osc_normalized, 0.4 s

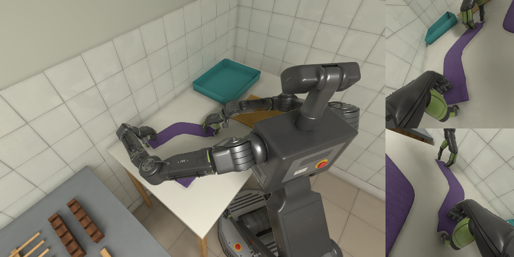R 415 163 815, 1 2 -100, 60 80 2, 41, tips 15 19 124, 21 75 125, 4 75 125, -12 76 122, -27 78 110. L 472 504 815, 1 -2 -100, -62 79 -2, 42, tips 15 -18 124, 21 -75 125, 4 -75 125, -12 -76 122, -27 -78 109. Base. Camera -300 466 1722, 64 -17 -75, -33 -94 -6

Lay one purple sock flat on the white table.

[0.007, 0.012, 0.005, 0.000, 0.000, 0.000, 0.30, -0.001, 0.027, -0.001, 0.000, -0.023, -0.002, 0.000, -0.025, -0.002, 0.000, -0.030, 0.000, 0.000, -0.018, 0.000, 0.002, -0.008, 0.003, 0.000, 0.000, 0.000, 0.30, 0.000, -0.032, 0.000, 0.000, 0.025, 0.000, -0.001, 0.024, -0.006, 0.000, 0.030, 0.000, 0.000, 0.019, 0.000, 0.000, 0.000, 0.000]
